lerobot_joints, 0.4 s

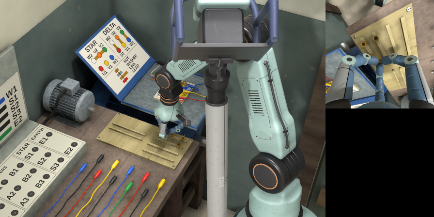R joints -26 11 121 -8 38 -46, 340 170 49, 1 0 -100, 22 97 1, 7, tips 0 -11 132, 11 6 132, -10 6 132. Torso joints 166. Base. Camera -847 685 1344, 68 -28 -67, -37 -93 2
{"j1.pos": -25.6, "j2.pos": 10.7, "j3.pos": 121.1, "j4.pos": -7.8, "j5.pos": 37.9, "j6.pos": -45.7, "grip.pos": 5, "thumb_x.pos": 0.0, "thumb_y.pos": -11.2, "thumb_z.pos": 132.3, "index_x.pos": 10.6, "index_y.pos": 5.8, "index_z.pos": 132.5, "middle_x.pos": -10.3, "middle_y.pos": 5.8, "middle_z.pos": 132.3, "t1.pos": 165.8, "forward.pos": 0.0, "left.pos": 0.0, "turn_left.pos": 0.0}

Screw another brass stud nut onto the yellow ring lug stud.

{"j1.pos": -17.1, "j2.pos": 12.9, "j3.pos": 110.5, "j4.pos": -4.7, "j5.pos": 45.5, "j6.pos": -73.0, "grip.pos": 0, "thumb_x.pos": 0.0, "thumb_y.pos": -6.3, "thumb_z.pos": 129.3, "index_x.pos": 3.6, "index_y.pos": 1.8, "index_z.pos": 127.5, "middle_x.pos": -3.3, "middle_y.pos": 1.8, "middle_z.pos": 127.3, "t1.pos": 165.8, "forward.pos": 0.0, "left.pos": 0.0, "turn_left.pos": 0.0}
